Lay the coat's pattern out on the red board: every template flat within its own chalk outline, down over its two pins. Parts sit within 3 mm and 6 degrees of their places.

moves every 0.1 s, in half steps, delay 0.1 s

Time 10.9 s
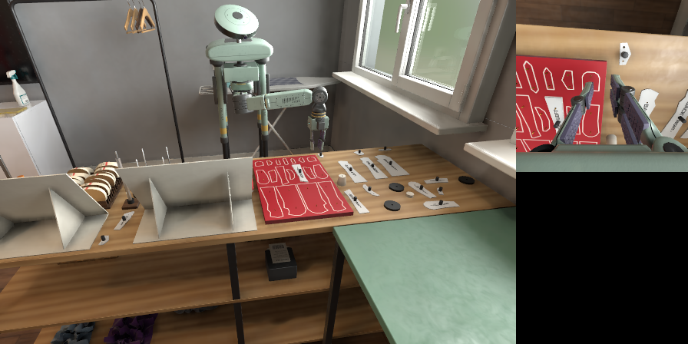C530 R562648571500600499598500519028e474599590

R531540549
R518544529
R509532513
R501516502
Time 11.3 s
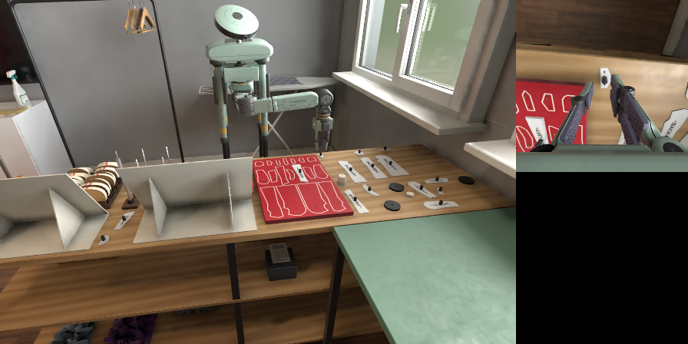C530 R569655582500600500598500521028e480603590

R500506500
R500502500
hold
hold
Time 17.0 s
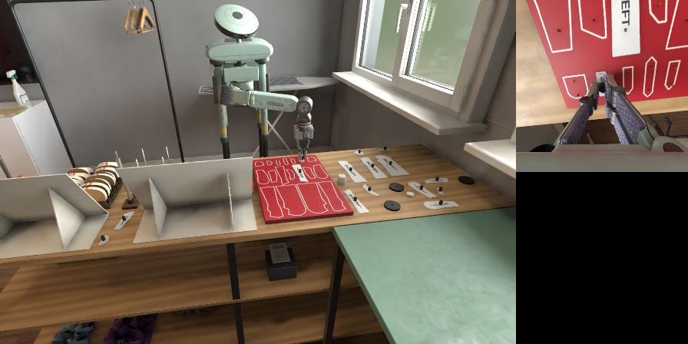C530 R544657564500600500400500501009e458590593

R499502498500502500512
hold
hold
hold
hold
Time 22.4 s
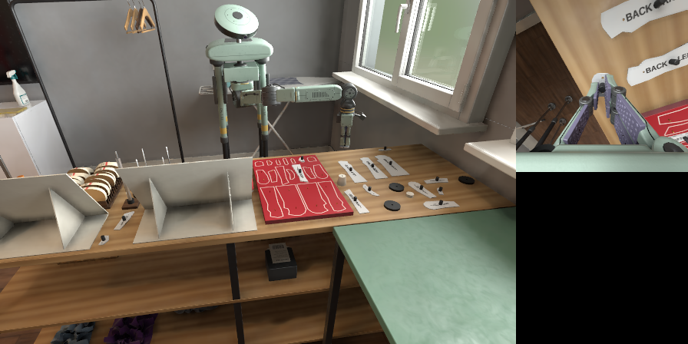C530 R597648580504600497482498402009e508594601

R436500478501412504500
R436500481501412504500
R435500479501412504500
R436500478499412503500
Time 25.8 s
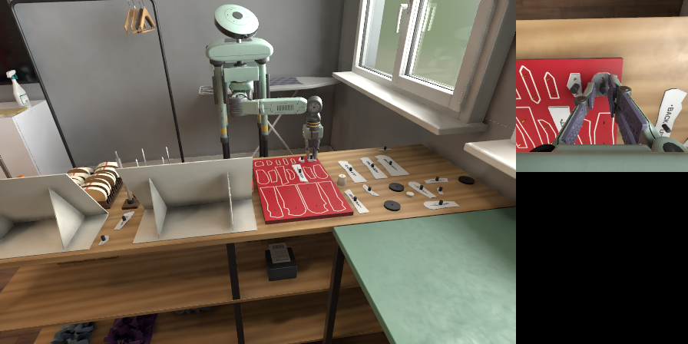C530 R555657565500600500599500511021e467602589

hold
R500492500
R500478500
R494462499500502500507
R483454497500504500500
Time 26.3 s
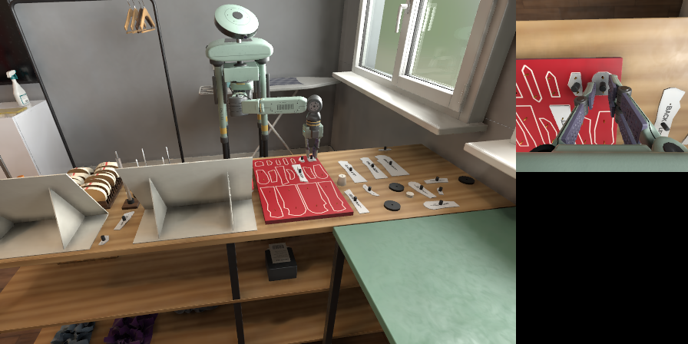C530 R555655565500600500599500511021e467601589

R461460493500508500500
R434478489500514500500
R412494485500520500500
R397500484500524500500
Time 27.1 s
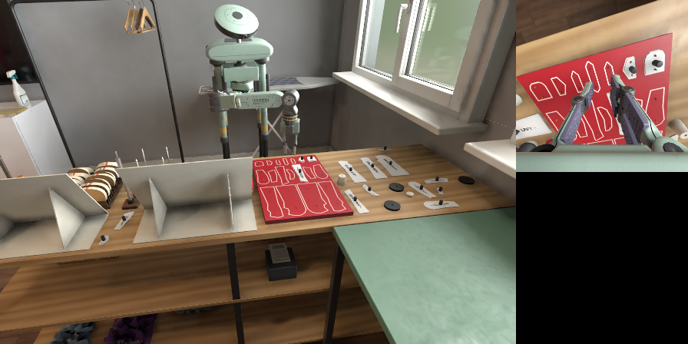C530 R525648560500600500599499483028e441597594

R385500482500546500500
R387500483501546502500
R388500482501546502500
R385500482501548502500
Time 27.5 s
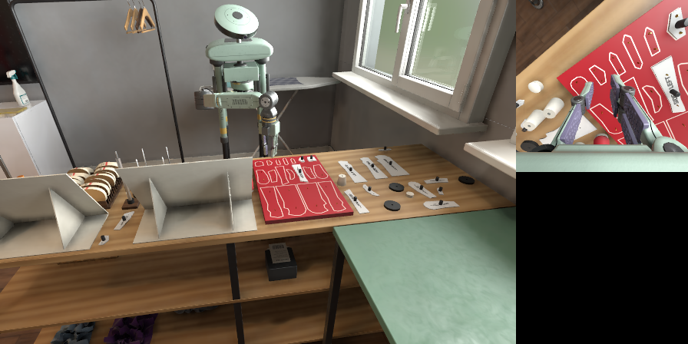C530 R504648557501600499590499456028e423596602

R385500482500546500500
R384500480500546500500
R385500482500546500500
R385500482501544502500
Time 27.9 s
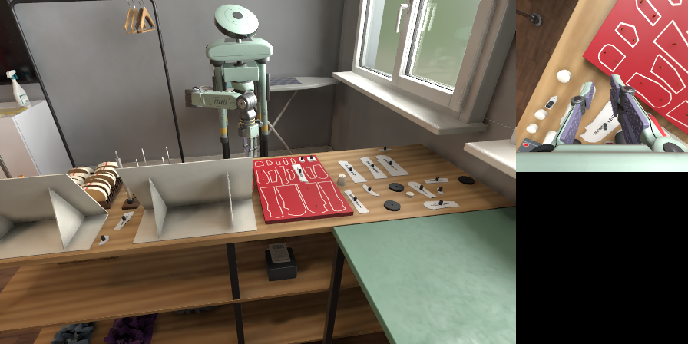C530 R477648552501600499567499426028e409596612

R385500482501540502500
R387500481501534502500
R390504481500528500500
R398512483500522500500
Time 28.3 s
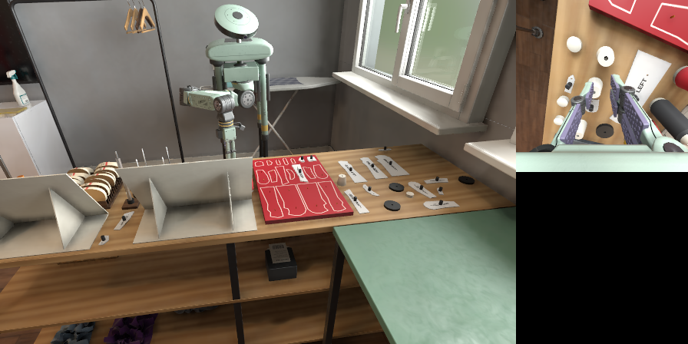C530 R453648548500600500543500410028e400596621

R416524487500516500500
R438540492499512503500
R465542495499508503500
R486534497
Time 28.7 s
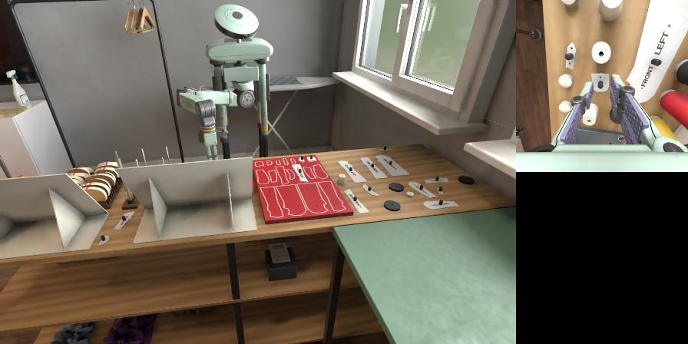C530 R436652545500600500531500405028e396599626

R496518498
hold
hold
hold
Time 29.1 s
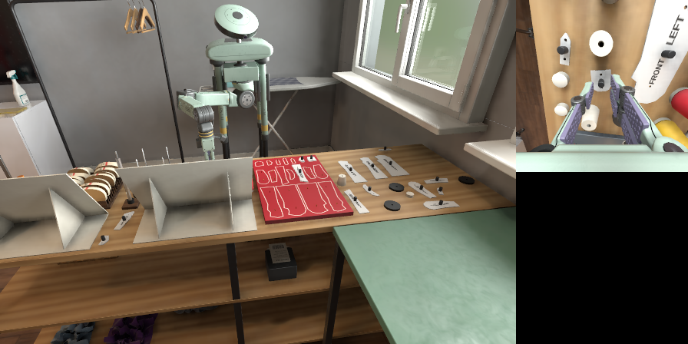C530 R434657545500600500529500404028e395601626

R501510502500494500500
R501522504500490500492
R501524504
R498518501500498500472
hold
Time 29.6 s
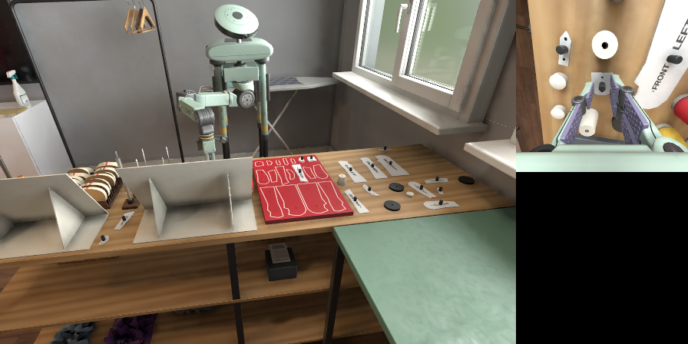C530 R434660545500600500533500406024e395603626

hold
hold
hold
hold
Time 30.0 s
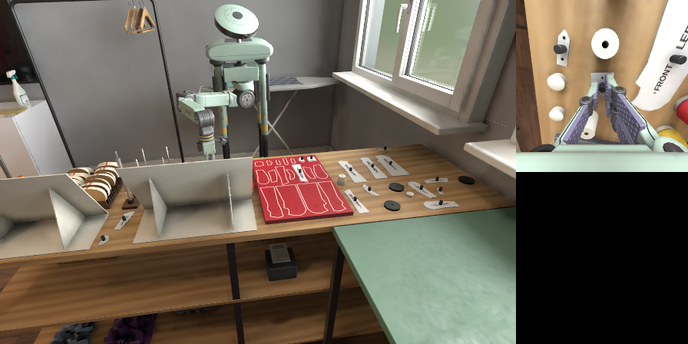C530 R434661545500600500533500406009e394603626

R500498500
R500486500
R503470501
R511444502500508500500
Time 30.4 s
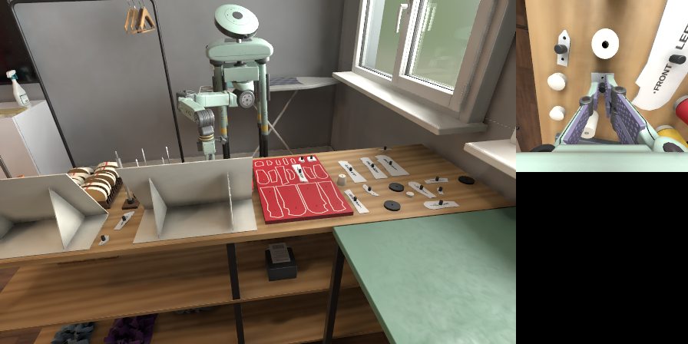C530 R434660545500600500533500406009e395603626

R525424505500520500500e511468495
R546422510500538500500
R565436513500556500500
R581460515500570500500
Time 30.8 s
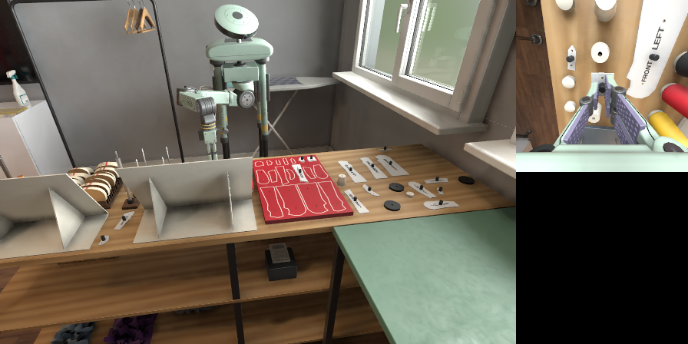C530 R439647546500600500519500402009e396596626

R589480516500580500500
R592494517502584499500
R593498519502586499500
R593500519499586498500
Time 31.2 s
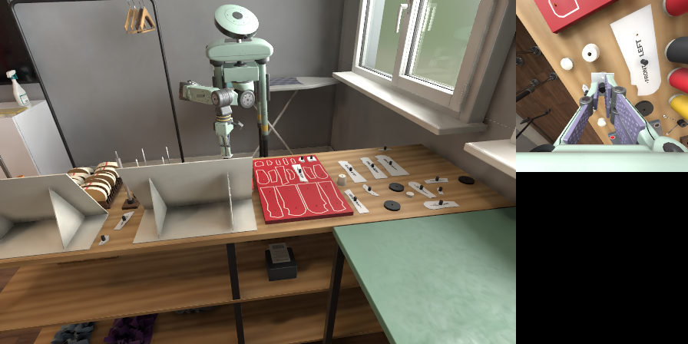C530 R456641550499600500466500406009e402589622

R595500517499586498500
R590502518500584500500e536494468
R590506518500584500500e538502464
R582524517500572500500
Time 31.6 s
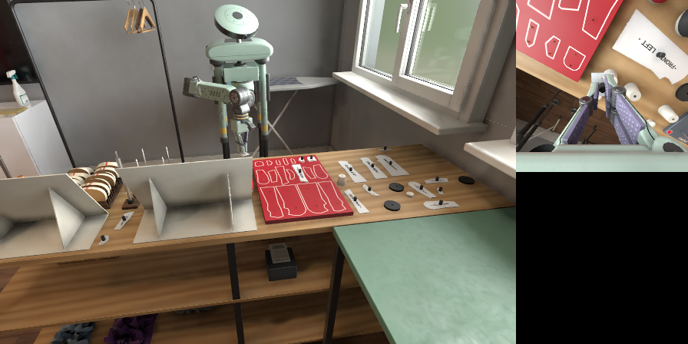C530 R475641554499600500418500442009e410585616

R568542514499560498500
R547550509499542498500
R531550506499526498500
R514536503500512500500
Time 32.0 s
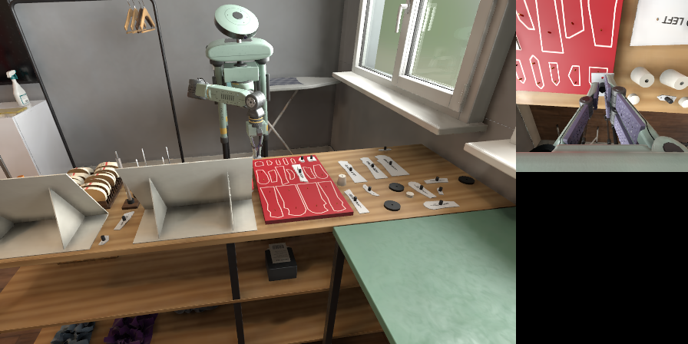C530 R490649557499600500402499482009e417585610

R503522501
hold
hold
R500500500
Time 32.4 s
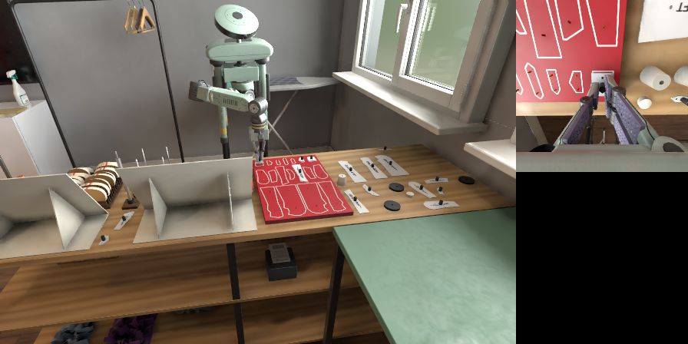C530 R491654557499600500401499488009e418587609

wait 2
R500502500
R498504501
R498508501
R500510500
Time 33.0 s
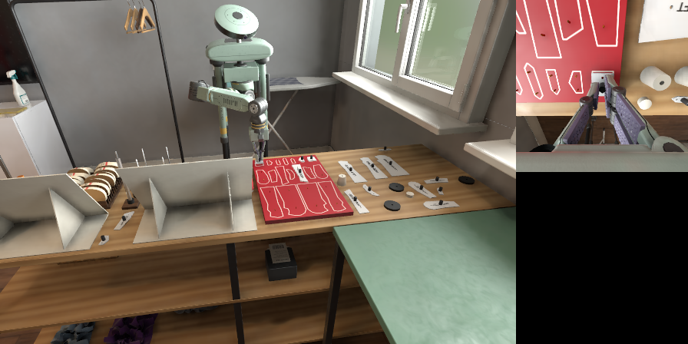C530 R491655557499600500401499488009e417587609

R500510500
R500510500
R500508500
R500506500
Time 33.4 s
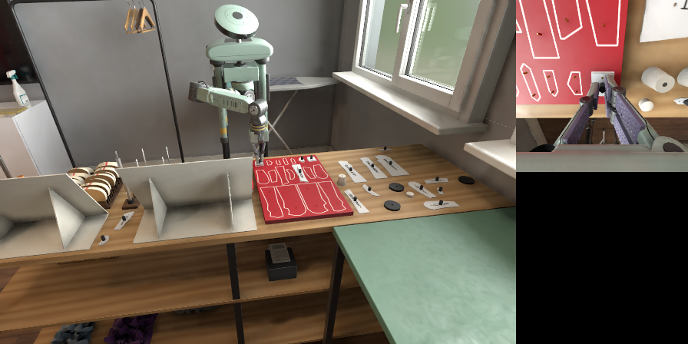C530 R491656557499600500401499488009e417588608

hold
hold
R500502500500500500512
hold
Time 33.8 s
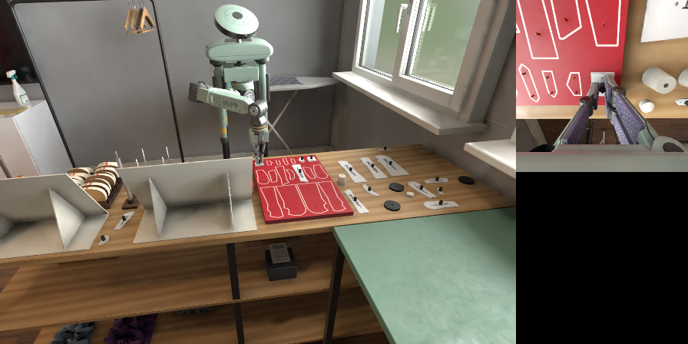C530 R491657557499600500401499488009e417588608

R500502500
hold
hold
hold
R500492500
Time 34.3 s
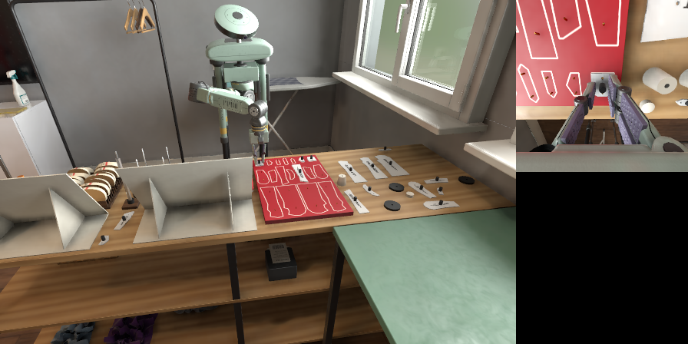C530 R491657557499600500401499488021e417589608

R500478500
R496462501500506500507
R485452503500512500500e489490512
R469458504500528500500e475506517
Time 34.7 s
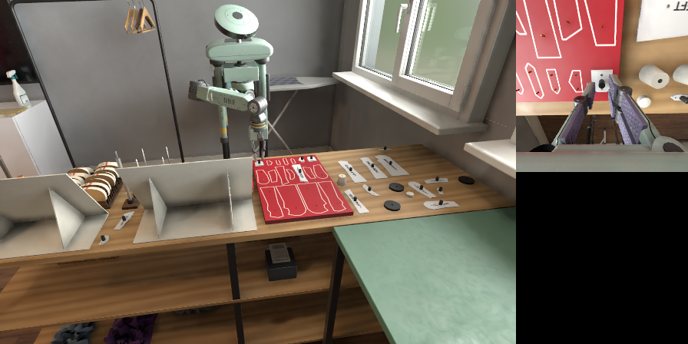C530 R490652557499600500400499490025e417587609

R447480507500548500500e462510526
R428494508500566500500
R418498511502580499500
R413500511502588499500e453488555
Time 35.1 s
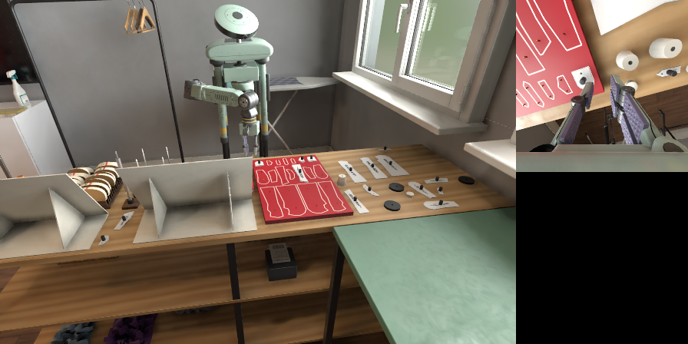C530 R479648559500600499404500526028e410587615

R411500512500590500500e450510551
R413500511500588500500e453510552
R413500511501590502500e461496553
R416504512501584502500
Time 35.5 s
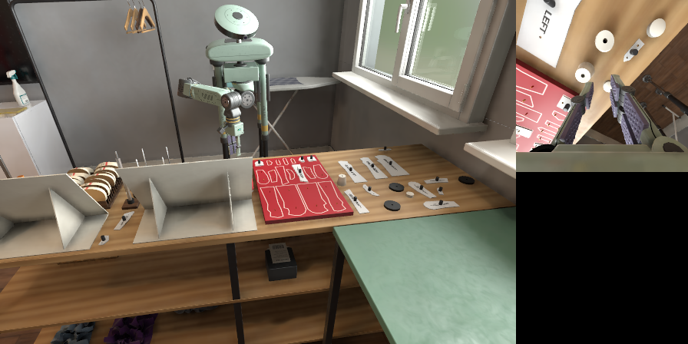C530 R461648561501600500439501579028e400587626

R420512511501578502500
R434526509500562500500
R451540507500544500500
R471542503500524500500
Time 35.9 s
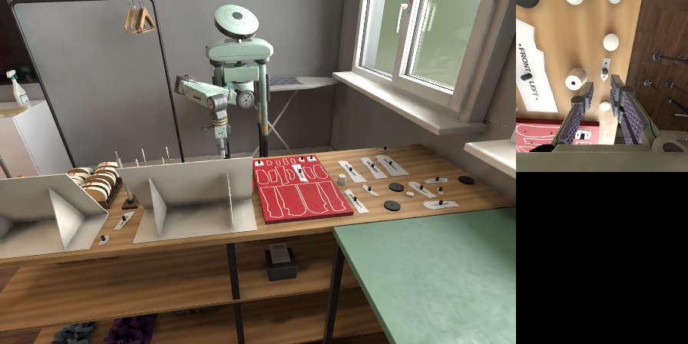C530 R446651563500600500485500599028e394585636

R488532501501510502500
R497518499
R500506500500500500500
hold
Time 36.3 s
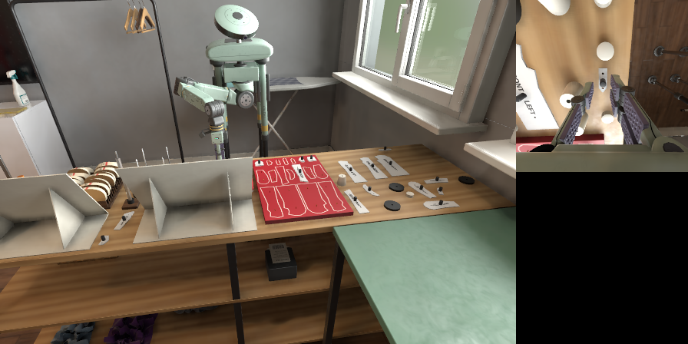C530 R443657563500600501493499600028e392587637

hold
hold
R500512500
R501522502500500500492
R501524502
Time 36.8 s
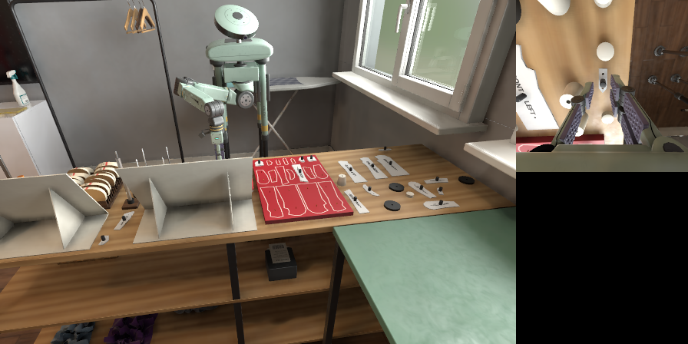C530 R443658563500600500493500600028e392588637

R500516500500500500472
R500508500
hold
hold
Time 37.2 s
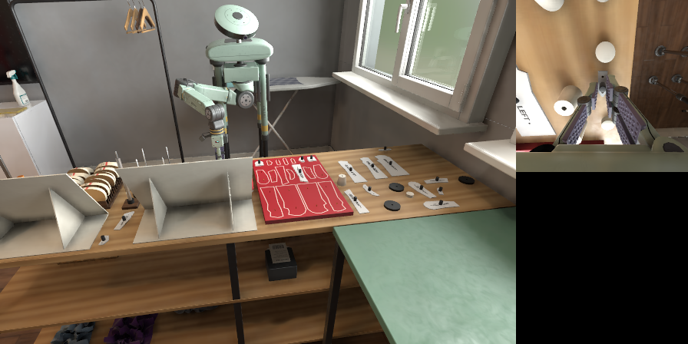C530 R443661563500600500493500600010e392589637

hold
hold
R500498500
R500486500
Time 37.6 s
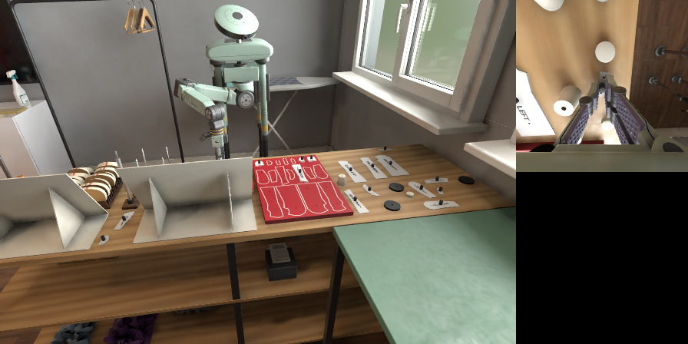C530 R443661563500600500493500600009e392589637

R502470499
R514448500500492500500
R530436498500482500500
R558446496500466500500
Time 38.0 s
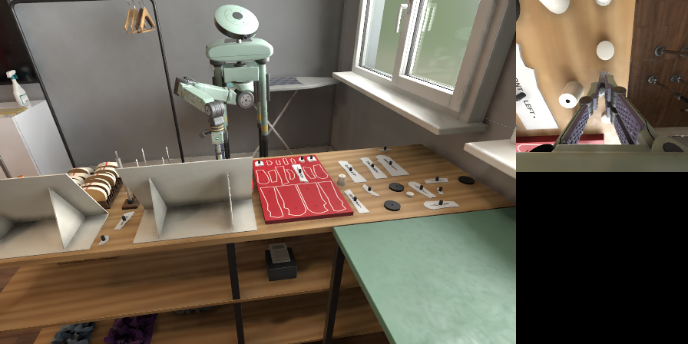C530 R444656563500600500491500600009e392587637

R580468496500450500500
R598488494500436500500
R609496493500426500500e542518430
R615500494500422500500
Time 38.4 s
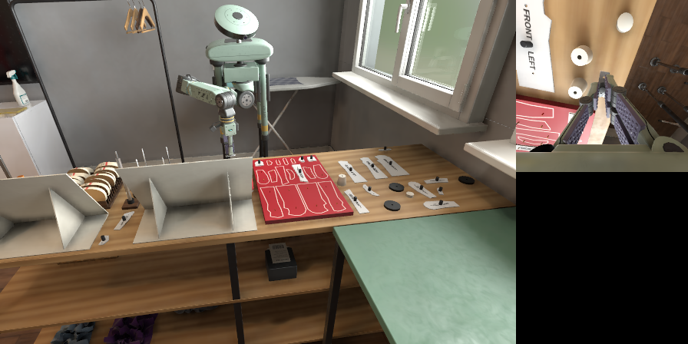C530 R459648563500600500459500591009e398584630

R615500494500420500500
R612500493500422500500
R614500492499422498500
R612502493499424498500
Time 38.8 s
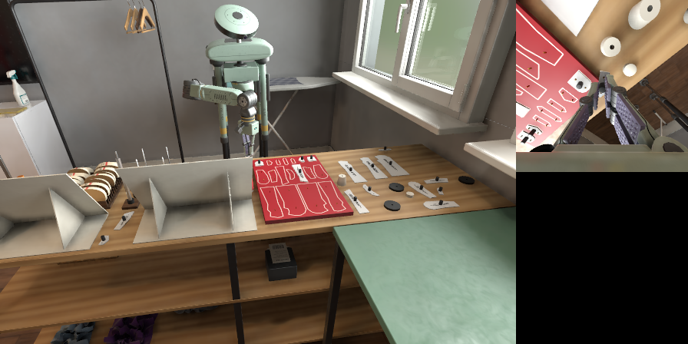C530 R480648562499600500420499560009e410587615

R608500494499426498500
R601502496499434498500
R587506496499448498500
R558520496500466500500
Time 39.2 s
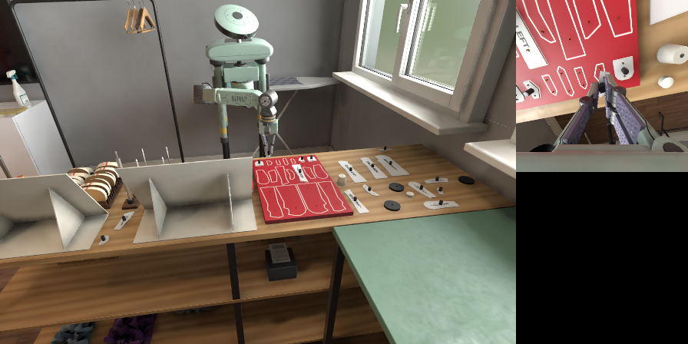C530 R505648560500600500400500505009e426590603

R538530498500478500500
R516532499499488498500
R504522499499496498500
R500510500
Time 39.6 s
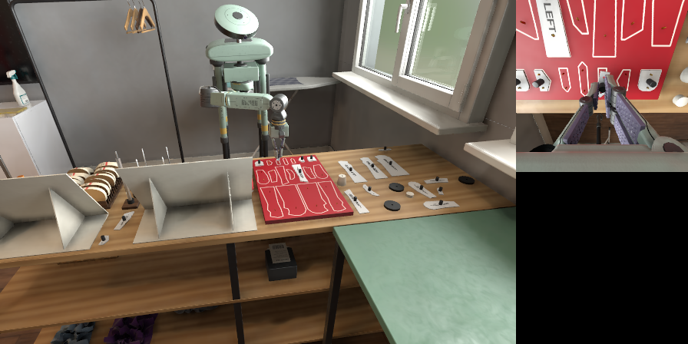C530 R514653560499600500401499486009e432593598

hold
R500500500
hold
R500500500500498500500
R498502501500492500500
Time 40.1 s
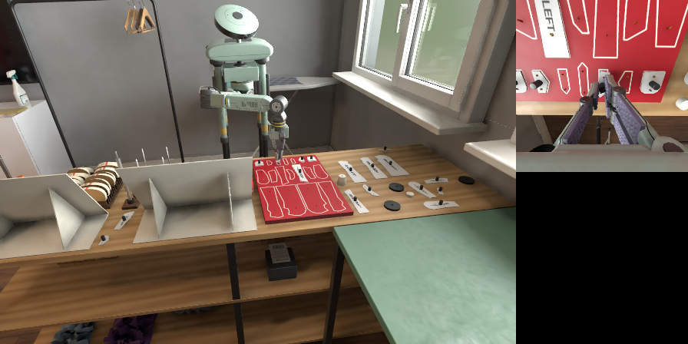C530 R514654560500600500401500486009e432594598

R498502501500484500500
R497502499500480500500
R499502498500480500500
R500506500500488500500
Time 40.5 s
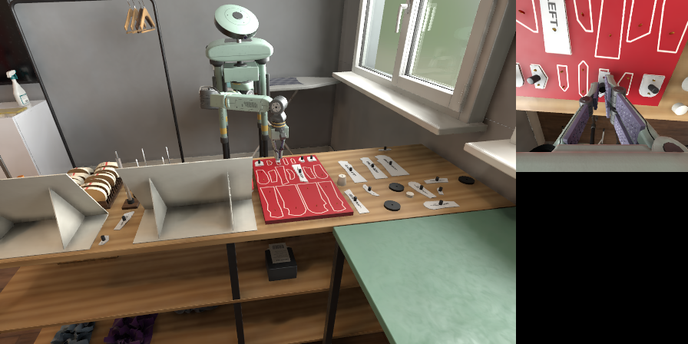C530 R514654560500600500403500477009e432595598

R500510500
R500512500
R500510500
R500508500
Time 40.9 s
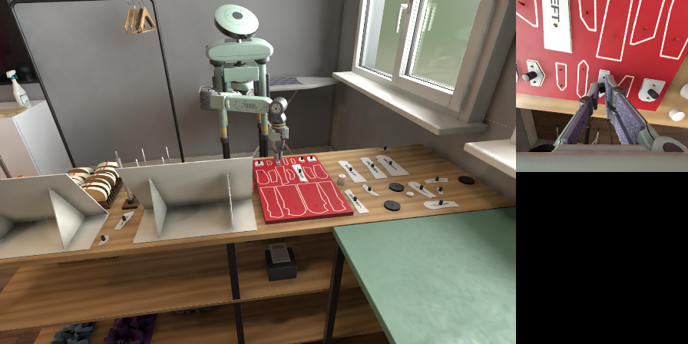C530 R514656560500600500404500472009e432596598

R500506500
hold
hold
R500502500500500500512
hold
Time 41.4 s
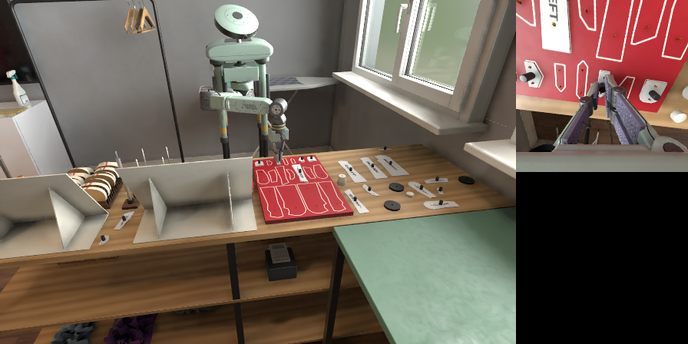C530 R514657560500600500404500472009e432596598

R500502500
hold
hold
hold
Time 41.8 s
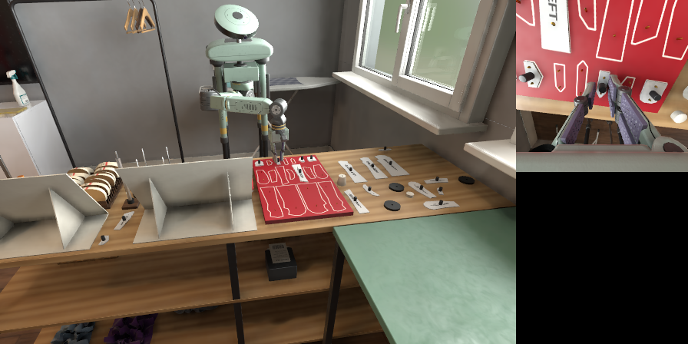C530 R514657560500600500404500472021e432596598

R500492500
R500478500
R497462509500500500507
R491452523
R484460540
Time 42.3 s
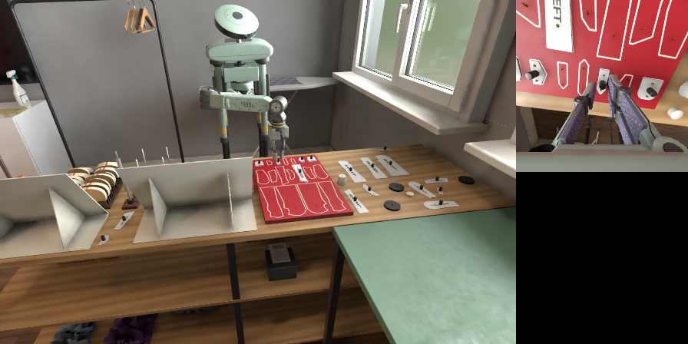C530 R514653561500600500404500472021e431594598

R478478556e468490520
R476492558
R482500544
R489500527
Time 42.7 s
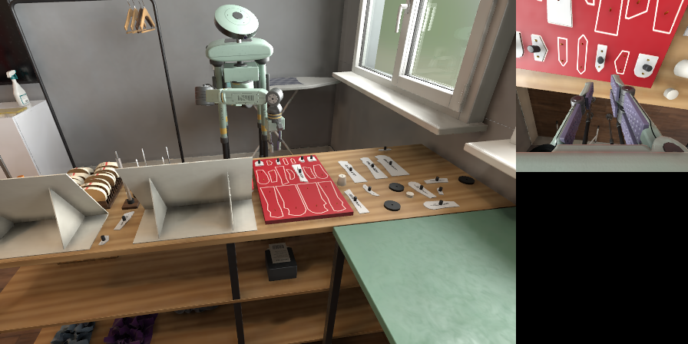C530 R510648571500600499404500472028e425591603

hold
R499500503
hold
hold
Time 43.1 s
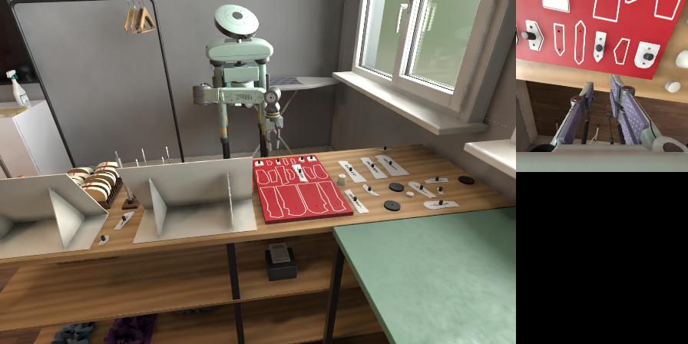C530 R508648574500600500404500472028e423591604

B501501500
B502504500
B505508500
B508512500
B510517499
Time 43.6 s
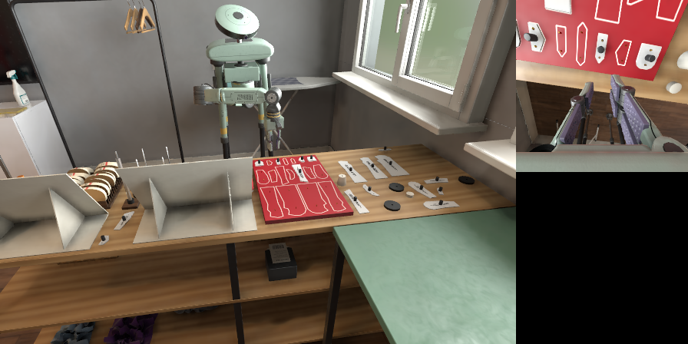C530 R510648573500600500404500472028e425591603

B513521499
B515525499
B518528500
B519532500
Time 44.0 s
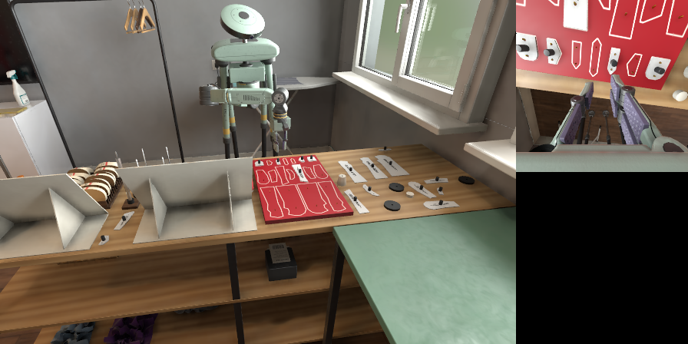C530 R518648569500600500404500472028e433591599

B522535499
B523537499
B525540499
B526542499
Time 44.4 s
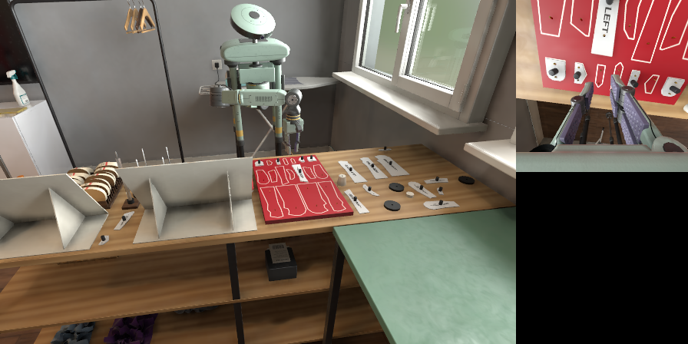C530 R533648562500600500404500472028e448591592

B527543499
B527545499
B529547499
B529546499
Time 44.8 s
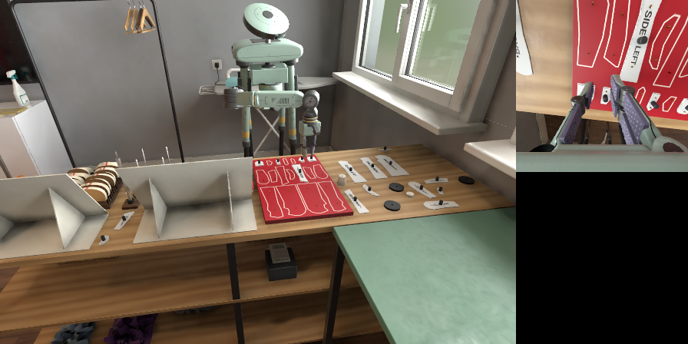C530 R551648552500600500404500473028e466591582

B529546499
B528545499
B527545499
B527544499
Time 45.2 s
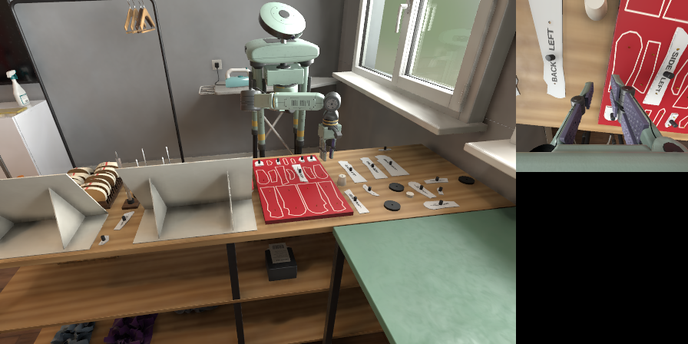C530 R571648542500600500404500473028e486591572

B526542499
B525540499
B523537499
B521535499
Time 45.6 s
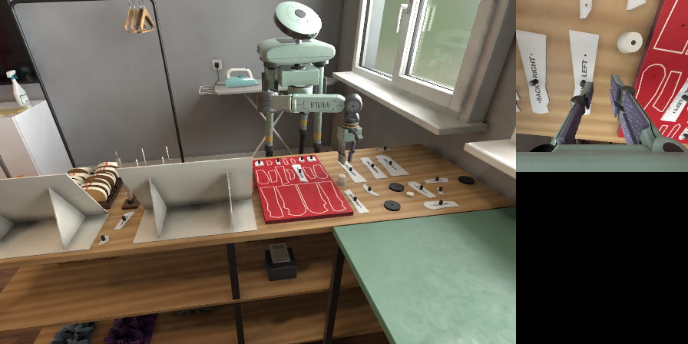C530 R589648532500600500404500473028e504591563

B519532499
B517528499
B515524500
B513520500
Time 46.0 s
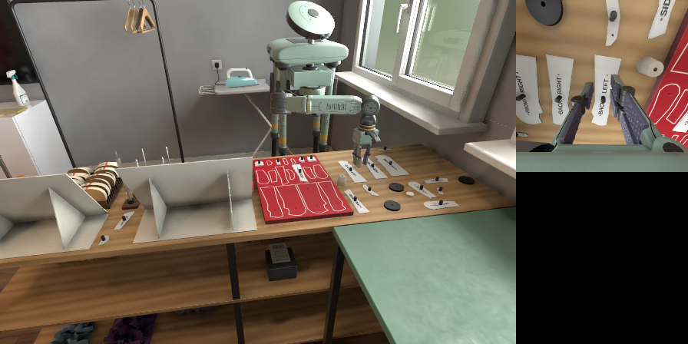C530 R603648525500600500404500473028e518591556

B511517500
B508513499
B505509500
hold
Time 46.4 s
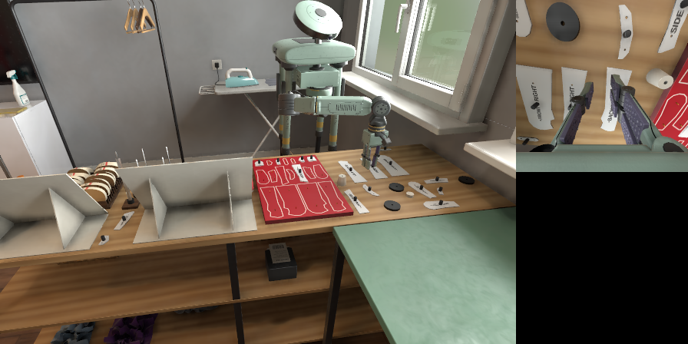C530 R610648521500600500404500473028e526591552

hold
hold
R496504491
R493510476500498500500
